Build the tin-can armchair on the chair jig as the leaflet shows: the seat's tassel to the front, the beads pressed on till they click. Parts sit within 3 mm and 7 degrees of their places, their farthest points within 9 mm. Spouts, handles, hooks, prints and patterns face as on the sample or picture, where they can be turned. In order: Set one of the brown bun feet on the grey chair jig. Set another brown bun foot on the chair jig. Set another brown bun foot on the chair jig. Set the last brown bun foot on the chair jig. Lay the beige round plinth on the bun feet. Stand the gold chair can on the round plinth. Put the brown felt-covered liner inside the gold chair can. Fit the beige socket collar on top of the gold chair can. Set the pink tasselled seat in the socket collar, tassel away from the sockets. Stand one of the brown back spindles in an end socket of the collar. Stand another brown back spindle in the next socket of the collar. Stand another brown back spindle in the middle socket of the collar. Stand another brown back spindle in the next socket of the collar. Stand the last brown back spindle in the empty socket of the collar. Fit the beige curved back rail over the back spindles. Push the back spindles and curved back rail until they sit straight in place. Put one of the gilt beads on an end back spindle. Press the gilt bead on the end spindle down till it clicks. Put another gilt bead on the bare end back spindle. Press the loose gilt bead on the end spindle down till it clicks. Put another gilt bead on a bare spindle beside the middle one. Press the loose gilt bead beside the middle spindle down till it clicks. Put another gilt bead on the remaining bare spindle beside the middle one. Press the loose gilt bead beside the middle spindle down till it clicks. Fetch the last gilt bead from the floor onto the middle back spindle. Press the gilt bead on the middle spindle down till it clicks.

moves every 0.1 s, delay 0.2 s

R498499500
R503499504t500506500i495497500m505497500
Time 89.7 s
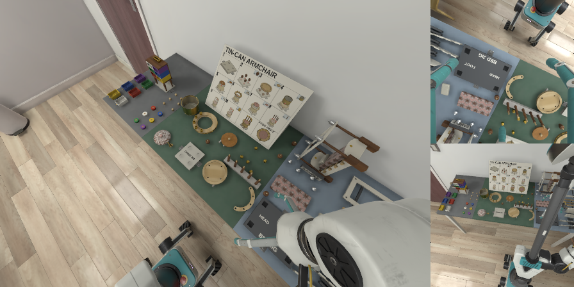C564 R535620242500600500433500574175t500404700i583548700m417548700e562582164

R510499510t500512500i490494500m510494500
R512499512t500512500i490494500m510494500
Rt500511500i491495500m509495500
Rt500511500i490495500m510495500
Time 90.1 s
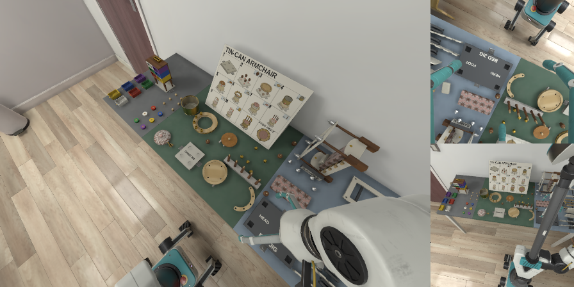C564 R538620244499600500433500574157t500415700i574542700m426542700e562582166

Rt500511500i490495500m510495500
Rt500511500i491495500m509495500
R499499501t500511500i491494500m509494500
Rt500511500i491494500m509494500
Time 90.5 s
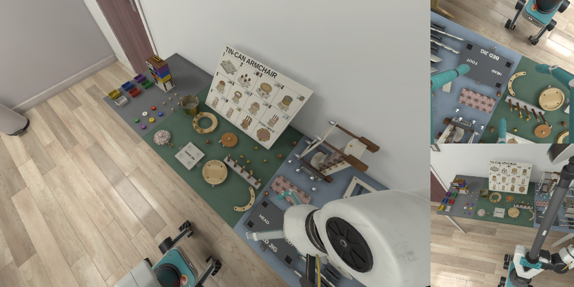C564 R539620245499600500433500574133t500427700i563537700m437537700e562583166

Rt500511500i490494500m510494500
Rt500511500i490495500m510494500
Rt500511500i490494500m510494500
Rt500511500i490494500m510494500
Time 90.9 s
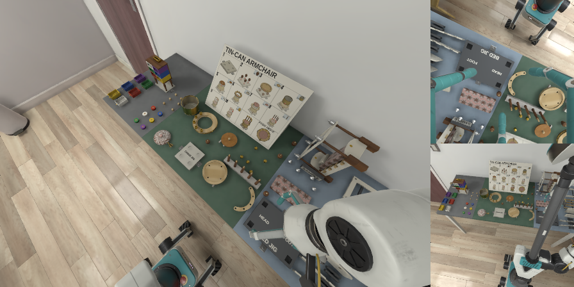C564 R539620245500600500433500574106t500442700i552530700m448530700e562583166

R498497499t500512500i490494500m510494500
R497492499t500512500i490494500m510494500e501499501
R496485498501500499500t500512500i490494500m511494500e500495501
R495479498t500512500i489494500m511494500e498489500
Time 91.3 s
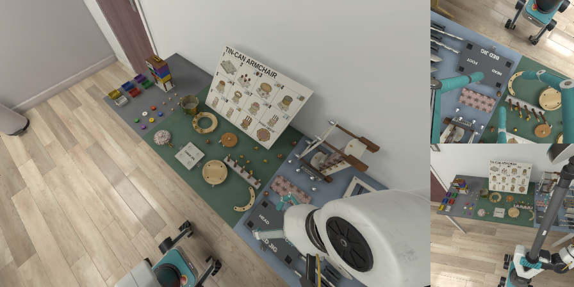C564 R539620245500600500433500574077t500456700i539523700m461522700e562583166

R496473498t500513500i489494500m511494500e496484500
R497469499t500506500i490494500m510495500e493480501
R497468499500500499500t500505500i495497500m505497500e492479501
R498470499t500503499i497498499m503498499e492480500
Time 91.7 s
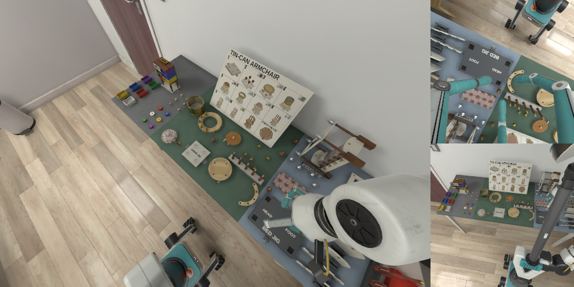C564 R546621251500600501433500574046t500473700i526515700m474515700e568588174

R498474500t500508498i493496498m507496498e493481499
R499475500t500501500i499500500m501500500e493481499
R498477500t500498501e494481498
R498474500t500496501i503502501e493479498
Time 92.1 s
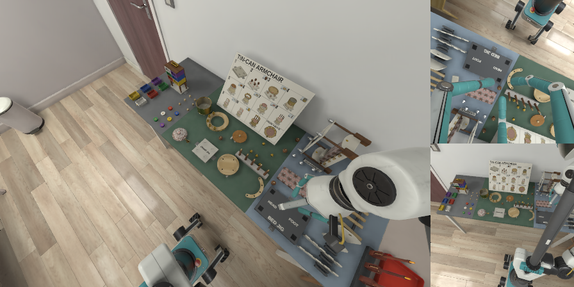C564 R557623261501600501433500574031t500479698i519511699m481511699e576591183

R498473500e492477498
R499472501m499500500e492477499
R499473501e492477499
R499473501e492477499
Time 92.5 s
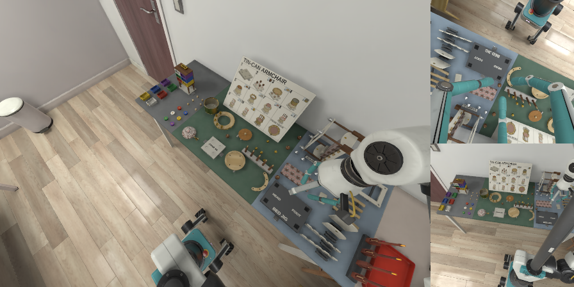C564 R568626271501600501433500574036t500475700i521513700m479513700e583595193

R499474501e492477499
R499475501500500500500e492478499
R500477501e494480499
R500475501e494479500
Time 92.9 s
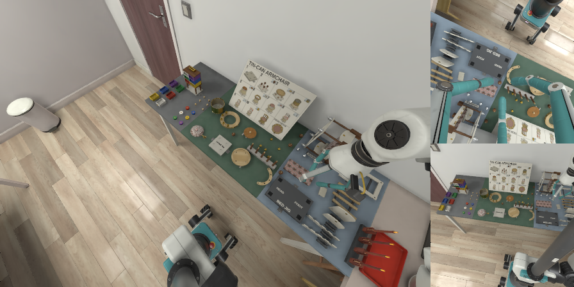C564 R578628281501600501433500574037t500475700i521513700m478513700e591598202

R499473501e493478500
R499475501500500500500e494479501
R499476501e494479501
R500478502e495480501
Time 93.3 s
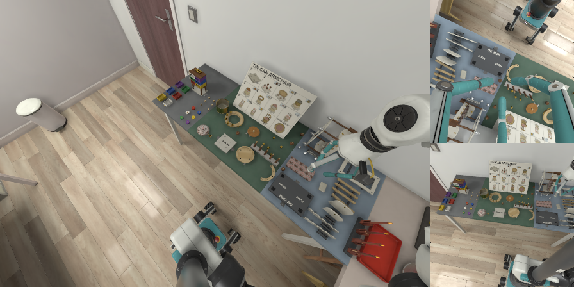C564 R587629289501600501433500574037t500475700i521513700m478513700e596599210

R500481501500500500500e496480499
R500487501e498485499
R500494501e500492500
hold
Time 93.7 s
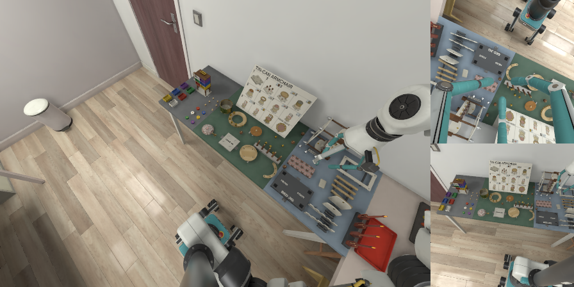C564 R595632296500600500433500574037t500475700i521513700m478513700e602601217

R499499501
R498498500500500500500
hold
hold
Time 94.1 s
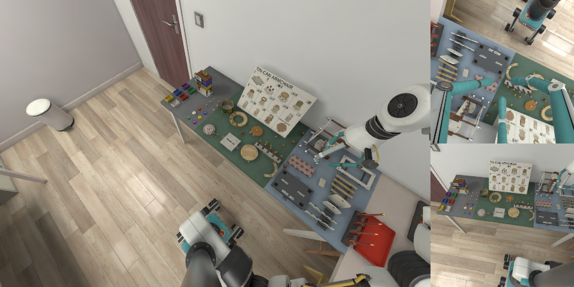C564 R597634297500600500433500574037t500475700i521513700m478513700e603601218

hold
B503504501
B508512502
B514521504
B520530506
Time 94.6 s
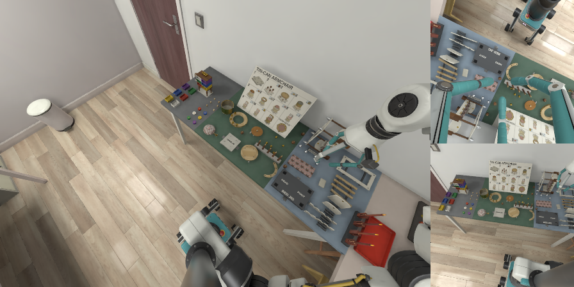C564 R597633298500600501433499574037t500475700i521513700m478513700e602601219

B526538507
B530544508
B533549509
B535552510
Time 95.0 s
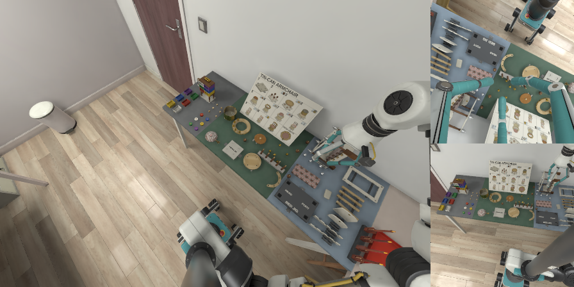C564 R595633300500600500433500574037t500475700i521513700m478512700e601601219

B537553510
B537554511
B536553511
B534551510
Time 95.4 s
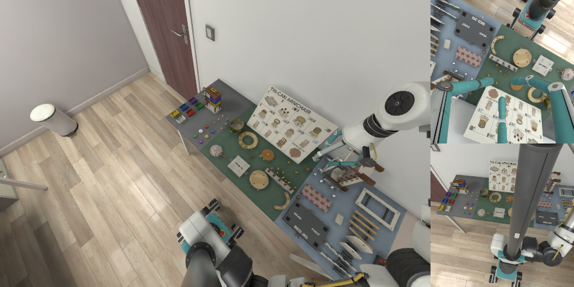C564 R596633298500600500433500574037t500475700i521513700m478512700e602601216

B532547509
B529542508
B524535507
B518527505
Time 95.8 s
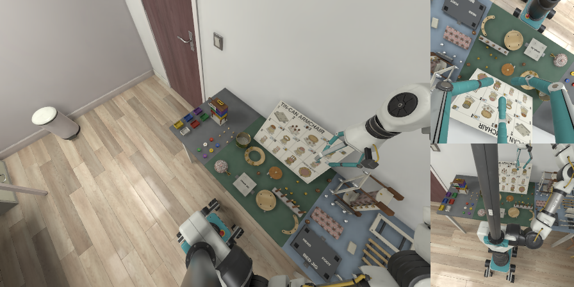C564 R597633297500600500433500574037t500475700i521513700m478512700e603601214

B513519504
B507510502
hold
hold
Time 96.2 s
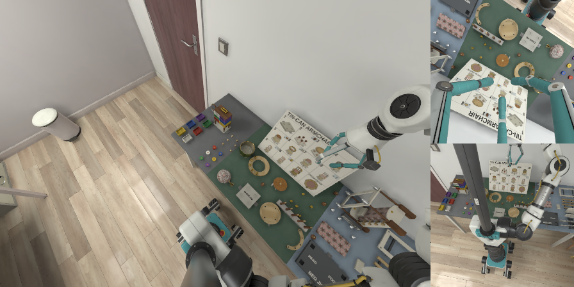C564 R598633296500600500433500574037t500475700i521513700m478513700e605601215

hold
hold
hold
hold
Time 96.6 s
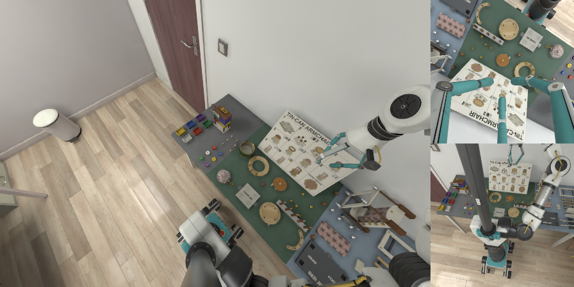C564 R598633297500600500433500574037t500475700i521513700m478512700e603601218

hold
hold
hold
hold
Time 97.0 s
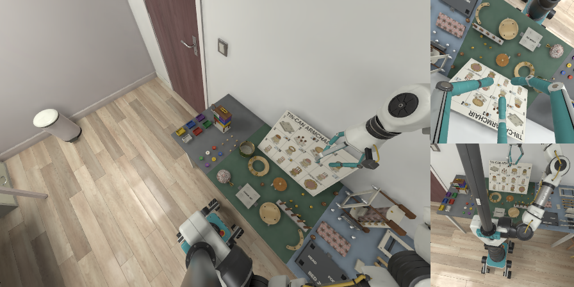C564 R597633297500600500433500574037t500475700i521513700m478513700e603601218

R496506500500497500500e502501496
R493515500500494500500e502499491
R489530500500488500500e503498485
R486542500500483500500e504498483
R483552500500479500500e509507486
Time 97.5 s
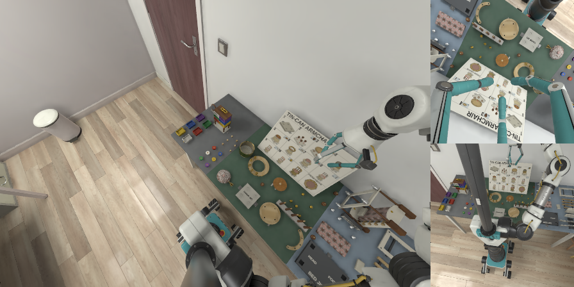C564 R596636297500600500431500572037t500475700i521513700m478513700e603601217

R481557500500477500500e514517492
R481559500500477500500e517524495
R481559500500477500500e517526498
R481558500500477500500e516526500
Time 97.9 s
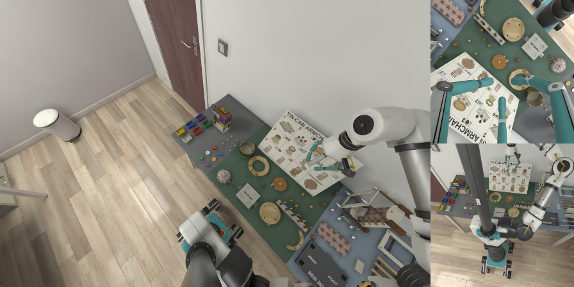C564 R592653298500600500416500554037t500475700i521513700m478513700e605602213

R480558500500476500500e515527502
R480558500500476500500e513527505
R481559500500476500500e514533508
R481558500500477500500
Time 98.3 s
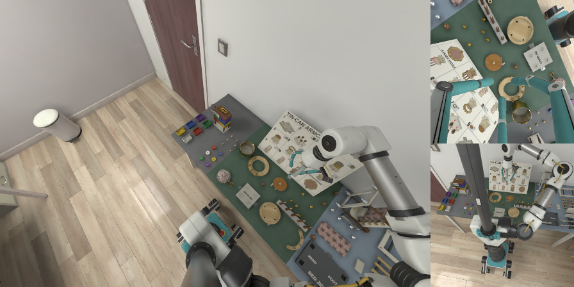C564 R585674298500600500404500528037t500475700i521513700m478513700e610611213

R481558500500477501500
R481558500500477500500
R481559500500477500500
R481558501501477500500
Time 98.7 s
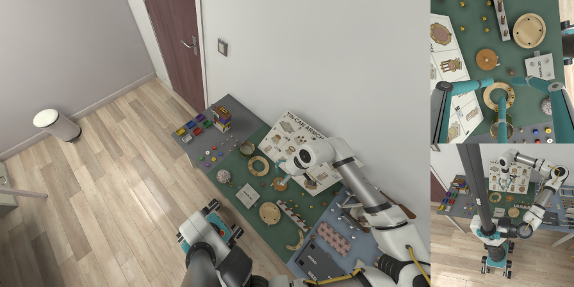C564 R579695298500600500400500500037t500475700i521513700m478512700e614621217

R482557501501477500500
R484553500500479500500
R487547500500481500500
R491535500500486500500
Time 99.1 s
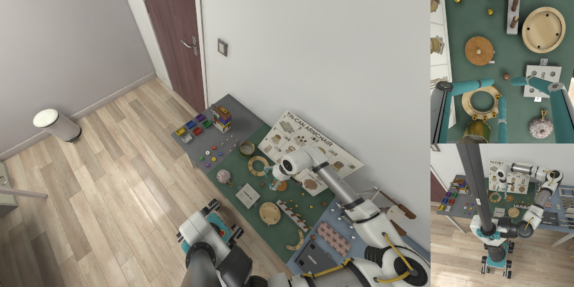C564 R573716298500600500404500472037t500475700i521513700m478512700e616632221

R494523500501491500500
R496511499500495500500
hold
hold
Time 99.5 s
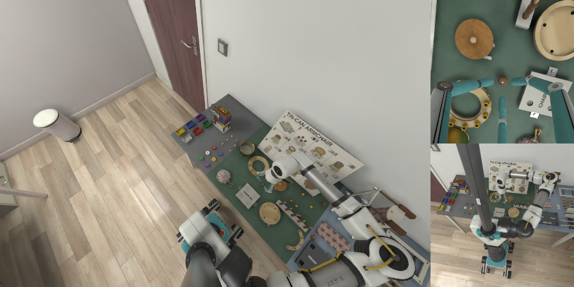C564 R570730298500600500411500454037t500475700i521513700m478512700e617639225

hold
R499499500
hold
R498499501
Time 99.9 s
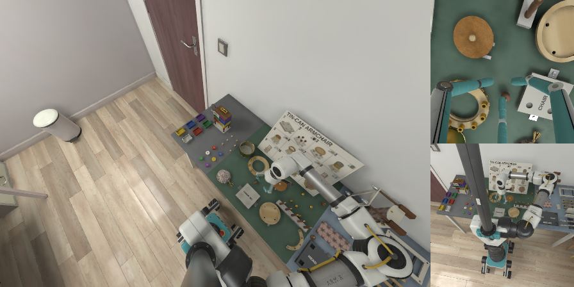C564 R569731298500600500412500452037t500475700i521513700m478512700e617640225

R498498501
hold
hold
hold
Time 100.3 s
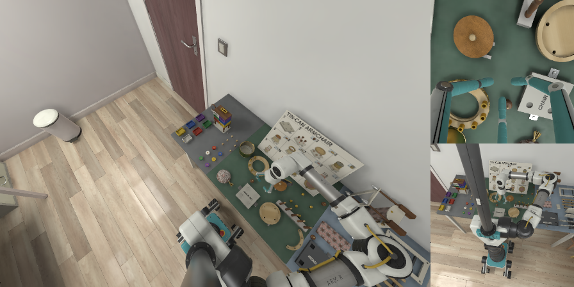C564 R569731298500600500412500453037t500475700i521513700m478512700e617640225

R494498502500499500500e499498502
R488497504500497500500e496496508
R478494507500495500500
R470493510500493499500
R466495511500492500500
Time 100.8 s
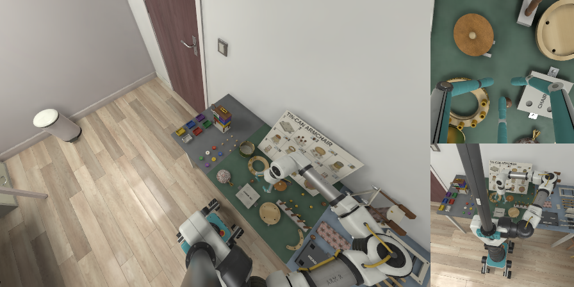C564 R568730298500600500413500451037t500475700i521513700m478512700e616639227

R468499510500492500500
R478504507500494500500
R487506504501496500500
hold
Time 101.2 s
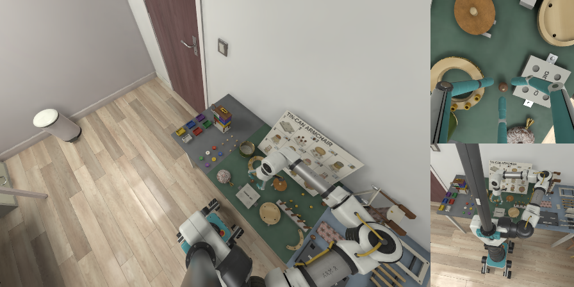C564 R558729302500600500417500444037t500475700i521513700m478512700e613638235

R498502500
hold
hold
hold
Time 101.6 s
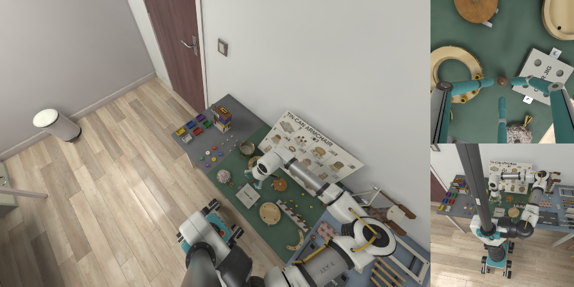C564 R555731303500600501419500441037t500475700i521513700m478512700e612639237

R498505500
R498511500
R498518500499500500500
R499520500
R499519500
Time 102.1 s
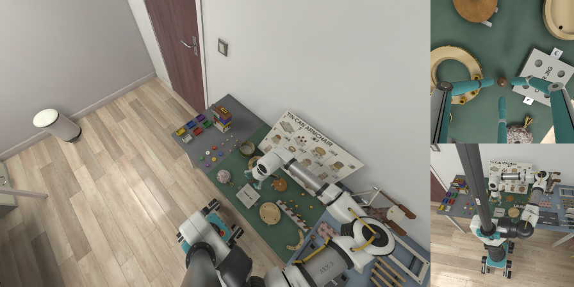C564 R555733303500600501419500441037t500475700i521513700m478512700e612640238

R498514500
R498507500
hold
hold
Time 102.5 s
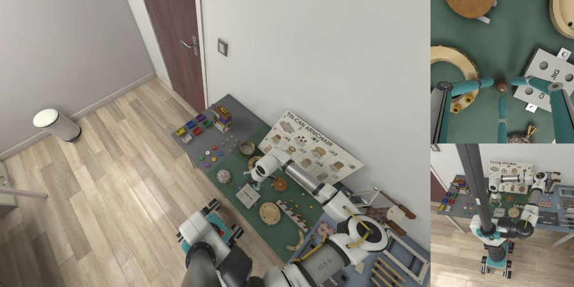C564 R555739303500600500419500441037t500475700i521513700m478512700e612644239

R499500500t500503500i498498500m503499500
Rt500508500i493496500m507496500
Rt500502499i497498499m503498499
Rt500506498i492495497m508495497
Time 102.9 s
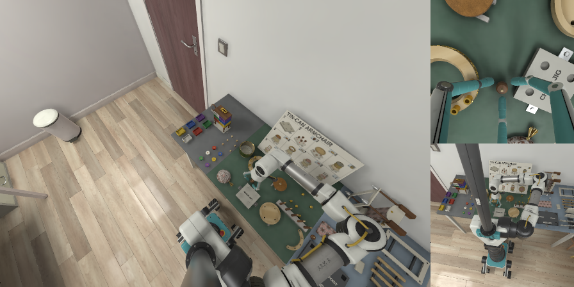C564 R555740303500600500419500441034t500477699i521512700m480512700e612644239

Rt500504500i497498500m503498500
Rt500503501i498499501
Rt500498501i501501501m499501501
Rt500501499i494497498m506497498
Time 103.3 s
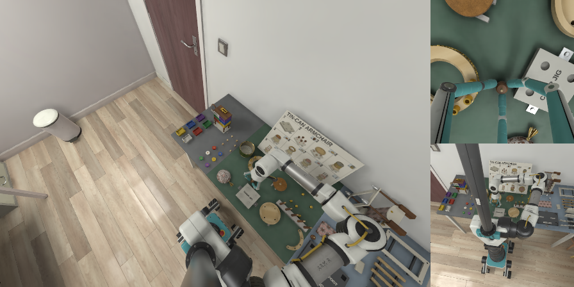C564 R555740303500600500419500441021t500483699i515508699m486508699e612644239

Rt500506497i490494496m510494496
Rt500512496i486492495m514492495
Rt500511497
hold
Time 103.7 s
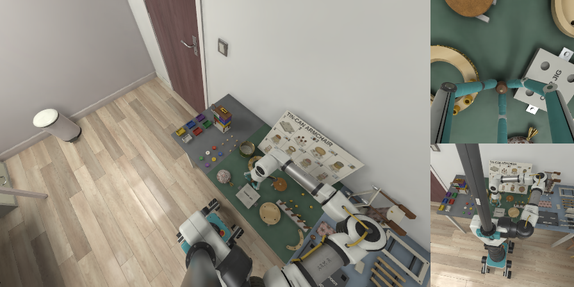C564 R555740303500600500419500441018t500483698i513507698m487507698e612644239

hold
R499492500
R497484499500499500500
R489476490500495500500
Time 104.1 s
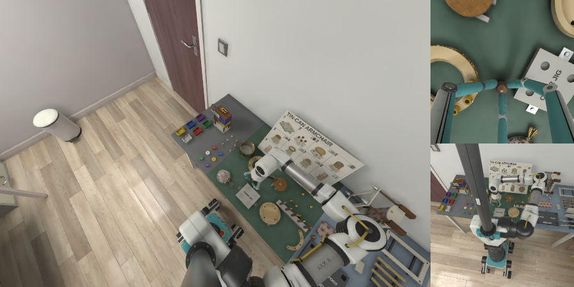C564 R555740303500600500419500441017t500484698i513508698m488508698e612644239

R479473478500491500500
R470475467500487500500e500481493
R465480460500485499500
R464486460500486500500
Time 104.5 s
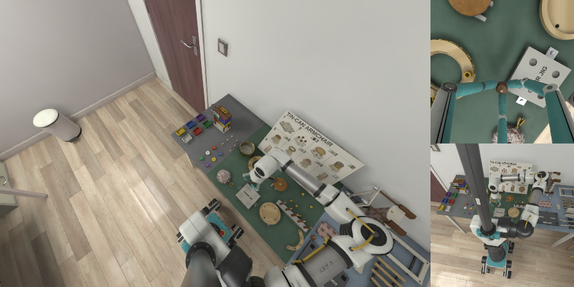C564 R551733298500600500423500436017t500484698i513508698m488508698e612641237

R467493464499487500500
R476500474499491500500
R485505484499493500500
R492505493
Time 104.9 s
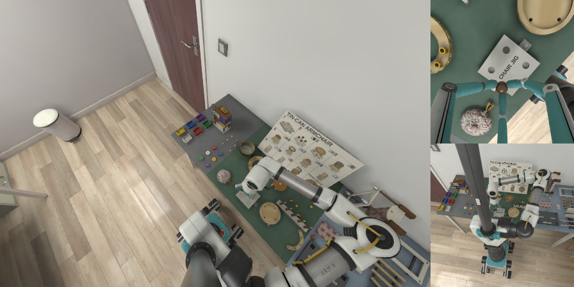C564 R539728285500600500435500424017t500484698i513508698m488508698e611636237

R496503497
hold
hold
hold
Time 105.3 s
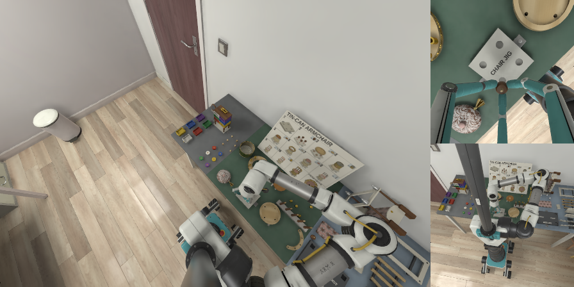C564 R537730282500600500439500421017t500484698i513508698m488508698e611636239

R498505500
R497511499
R497515499
R498514500
R499511500
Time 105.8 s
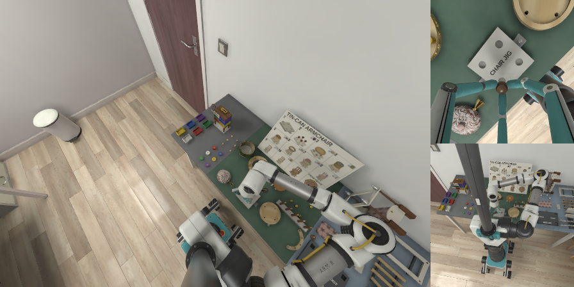C564 R536732282500600500439500421017t500484698i513508698m488508698e611637239

R499508500
R499506500
R499504500
R499504500
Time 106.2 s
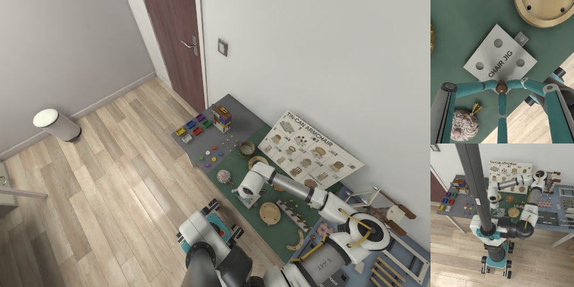C564 R536736282500600500439500421017t500484698i513508698m488508698e610640240

R499503500
R498502500
hold
hold
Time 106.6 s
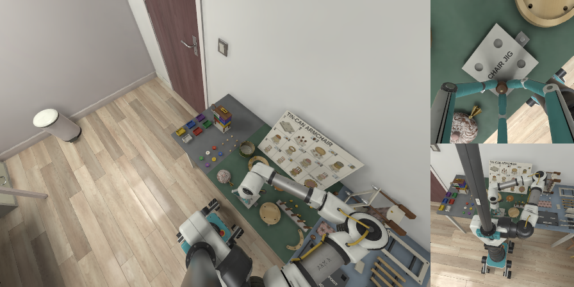C564 R536738282500600500439500421017t500484698i513508698m488508698e611641241

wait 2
R499500500
R499501500t500507498i491494497m509494497
Rt500502499i497498499m503498499
Rt500499500i501500500m499500500
Rt500499500i501501500m499501500
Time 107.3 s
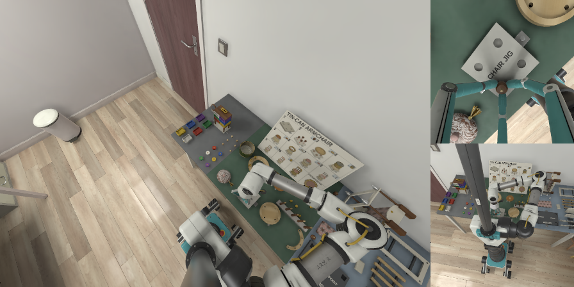C564 R536739282500600500439500421018t500484698i513508698m487508698e611642241

Rt500498500i502501500m498501500
Rt500498500i502501500m498501500
Rt500496500i503502500m497502500
Ri504502500m496502500
Rt500497501i504502501m496502501
hold
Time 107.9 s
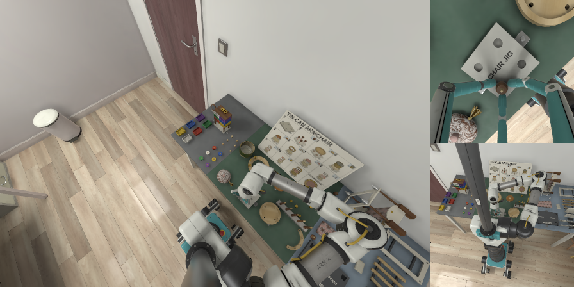C564 R536739282500600500439500421025t500480699i516510699m484510699e611642241

hold
Rt500499500m499500500
Ri501500500
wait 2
R499492500
R500483500t500499500i501501500m499501500
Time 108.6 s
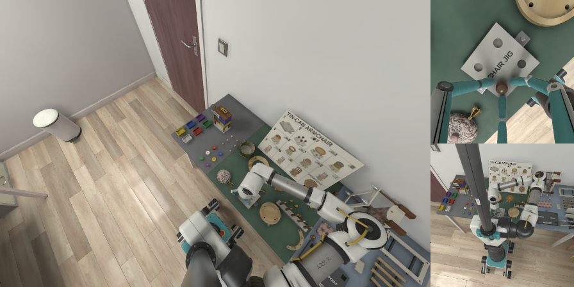C564 R536739282500600500439500421034t500476699i520512700m480511700e611642241

R505469501500502500500
R513461502500504500500m499501500
R530464505500506500500e513482466
R545475506500507500500e517488457
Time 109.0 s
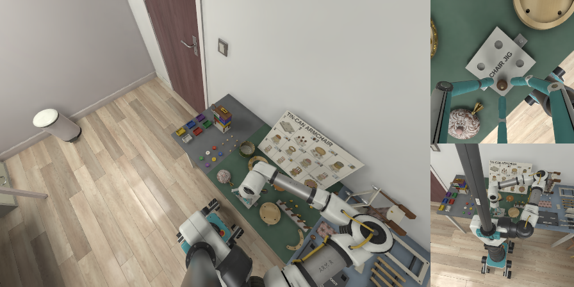C564 R538732282500600500438500422036t500475699i521512700m479512700e611639239

R556486507500508500500
R561493507500508500500
R562496506500508500500
R563497504500508499500
